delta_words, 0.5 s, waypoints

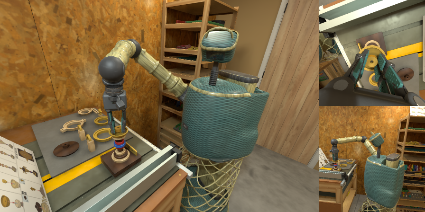R -157 326 503, 0 100 2, -98 1 -21, 27. Base. Camera 1401, 2 41 91, 100 -4 0

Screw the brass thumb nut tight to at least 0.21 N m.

R left 1 up 1 away 1 cw 64 tipleft 2 close 27 B500500500
